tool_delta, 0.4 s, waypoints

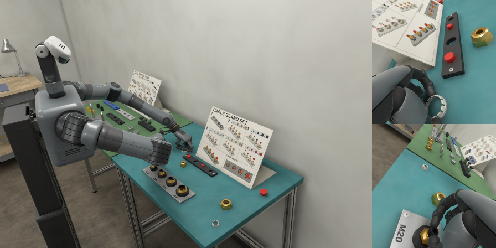R -260 917 1362, -1 100 1, -34 -1 94, 4, tips 17 31 107, 25 58 109, 6 44 71, -13 40 63. L -91 960 1544, 0 100 0, -91 0 41, 21, tips 17 -20 108, 26 -72 109, 6 -44 75, -13 -40 67. Base. Camera 959, -4 45 89, 100 9 0

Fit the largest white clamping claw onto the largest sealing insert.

R500500501501499500521t500484501i501515500m500500503r500500502 L500501501500500500499t500501500i500502500m500500497r500500497 B500500500
